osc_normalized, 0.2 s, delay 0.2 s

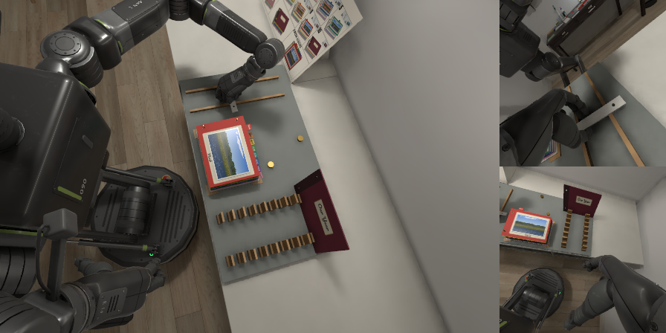R 251 -189 1104, -43 22 -88, 90 -1 -44, 96, tips 15 -12 123, 23 106 124, 6 106 125, -10 40 66, -22 39 60. L 388 355 832, 0 0 -100, 94 34 0, 26, tips 14 -27 124, 24 -67 125, 6 -67 125, -10 -41 66, -21 -39 60. Base. Camera 426 -155 1592, 6 33 -94, 99 8 9

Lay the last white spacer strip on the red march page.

[0.000, 0.000, 0.000, 0.000, 0.000, 0.000, -1.00, 0.000, 0.000, 0.000, 0.000, 0.000, 0.000, 0.000, 0.000, 0.000, 0.000, 0.000, 0.000, 0.000, 0.000, 0.000, 0.000, 0.000, 0.000, 0.000, 0.000, 0.000, 0.68, 0.006, -0.039, 0.000, 0.000, 0.025, 0.000, 0.000, 0.032, 0.000, 0.000, 0.000, 0.000, 0.000, 0.000, 0.000, 0.000, 0.000, 0.000]
